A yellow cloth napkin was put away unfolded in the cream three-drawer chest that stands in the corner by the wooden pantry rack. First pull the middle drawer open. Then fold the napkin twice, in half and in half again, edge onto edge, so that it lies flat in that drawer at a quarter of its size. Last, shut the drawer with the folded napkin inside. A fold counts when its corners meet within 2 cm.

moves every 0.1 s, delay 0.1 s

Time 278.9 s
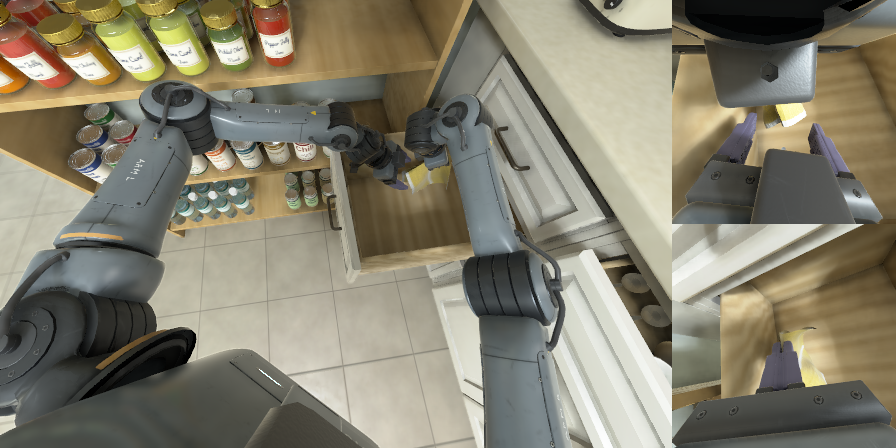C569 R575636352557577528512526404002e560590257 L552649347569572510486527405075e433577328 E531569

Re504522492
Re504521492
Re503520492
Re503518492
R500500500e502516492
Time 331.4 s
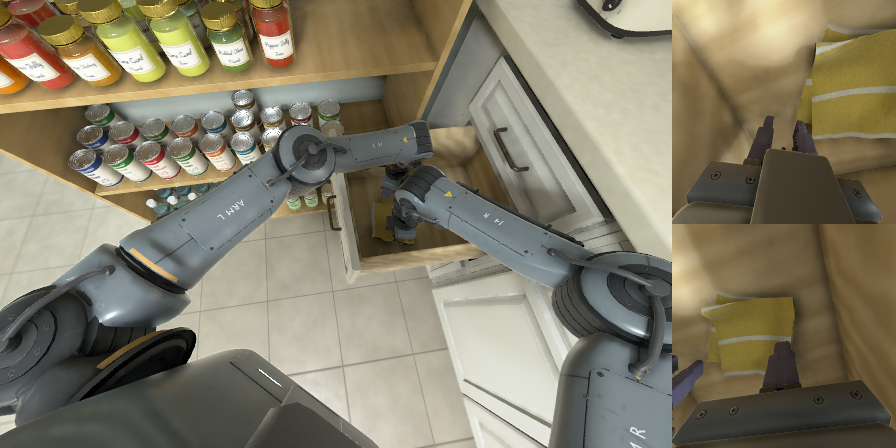C569 R543672305508600502497502400000e577569252 L545678351503600508462509408030e486582306 E531569

R492500494
R498500498
hold
hold
hold
Re497491502
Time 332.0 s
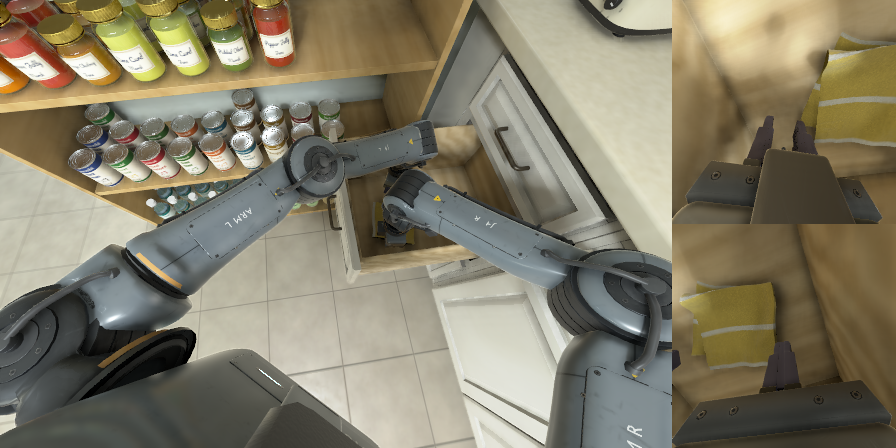C569 R540672302509600500495501400000e577569253 L546678352503600509465510407030e487583305 E531569

Re491482504
Re490479504
hold
Re497495501
hold
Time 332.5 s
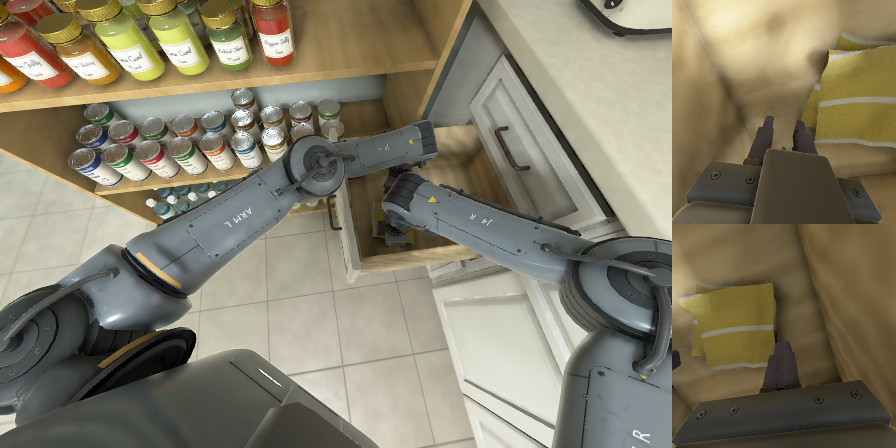C569 R540672302509600500495501400000e573562254 L546677352503600509465510407030e487582305 E531569

hold
hold
hold
R493504500500500504500 L499502499
R486508500501501507500 L498503499
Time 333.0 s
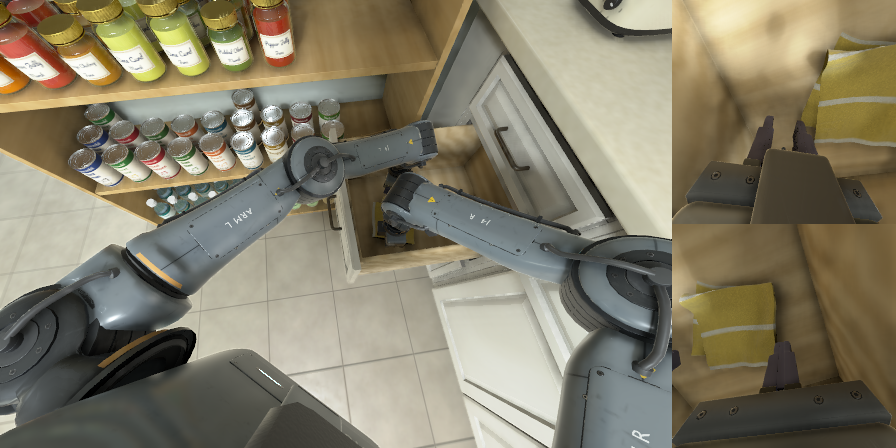C569 R539673302507600500495501400000e574563254 L546678352503600509465510407030e487583305 E531569

R480511499501502509500 L496505499499499500500
R478514499501502510500 L495508499
R484516500501502508500 L497510498499500501500
R493515501501501504500 L499510498
R499515501 L501510499
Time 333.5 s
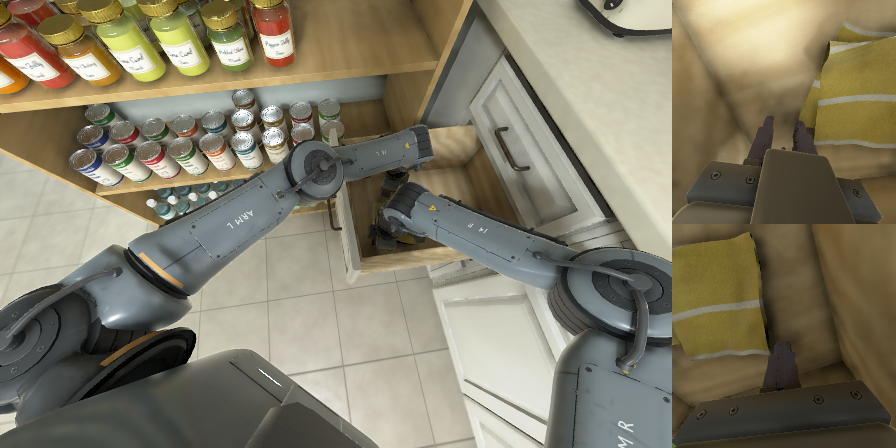C569 R531680302493600502492502400000e576571253 L544682351502600508465508407030e487586304 E531569

R500514501 L501510500
R500510503 L500508499
R500506504 L499505498
R500503504 L498503497
R500501503 L497502494499499500500
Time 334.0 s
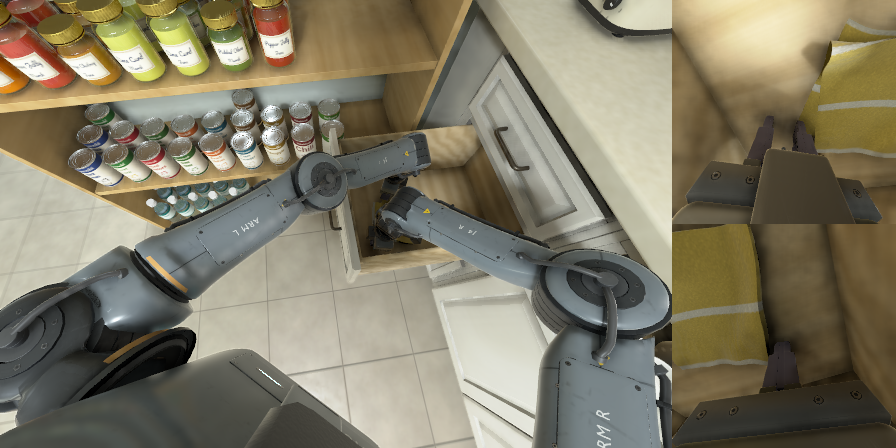C569 R531685304493600502492502400000e574574254 L544686350502600508465508407030e488588303 E531569

L495502491
R499500499 L495502490499499501500
L496502492
L498502494
L499501496
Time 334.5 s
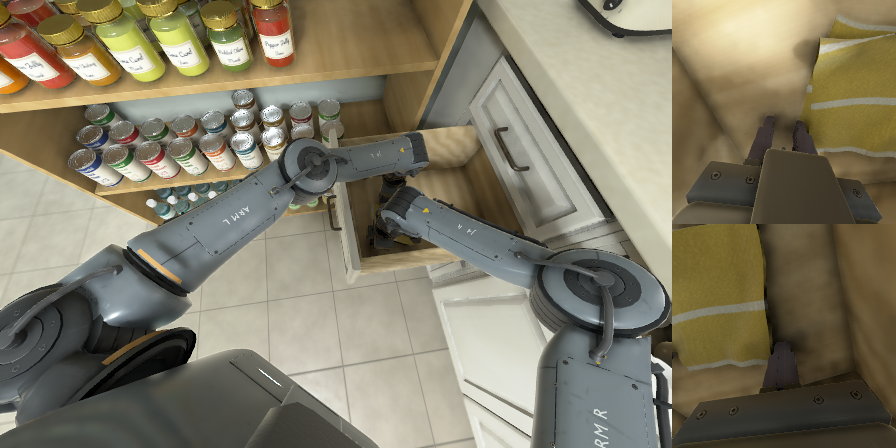C569 R530685304493600502492502400000e574574254 L543686347502600506467507406030e484586307 E531569

hold
hold
hold
L498502498
L497502496499499500500
L496502495
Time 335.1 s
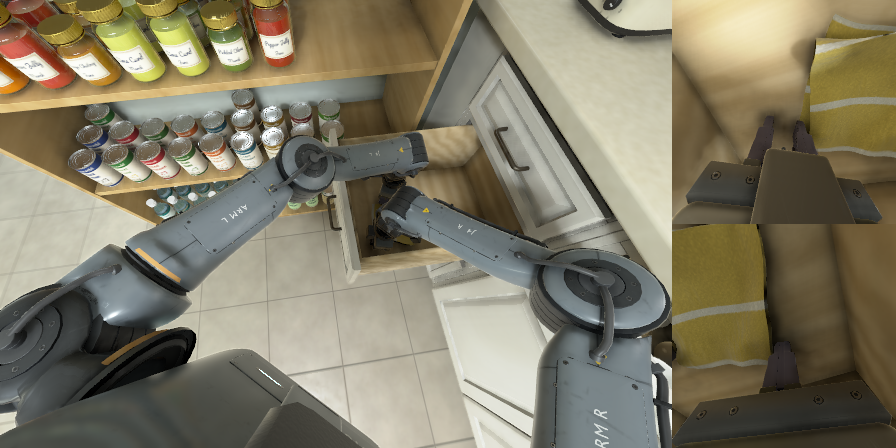C569 R530685304493600502492502400000e574574254 L542686346502600506467506406030e482586308 E531569

L495502493499499500500
L494501492499498500500
L494501493
L495501495500499501500
L497501496
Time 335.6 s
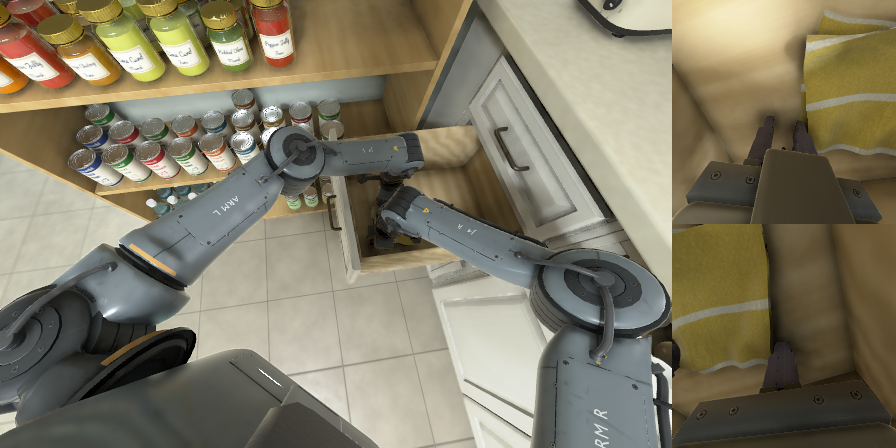C569 R530685304492600502492502400000e574574254 L540686343502600505469505405030e478585311 E531569

hold
hold
hold
L499499499
L499497499
L500494501
